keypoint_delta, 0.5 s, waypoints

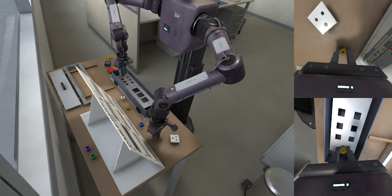R -125 769 1057, -1 100 0, -66 0 -75, 22. L 97 812 568, 0 100 0, -66 0 -75, 23. Base. Camera 830, 4 69 73, 100 -6 0

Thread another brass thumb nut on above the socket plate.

R500502500486501483515501516 L488433564520499514480499486 B500500500
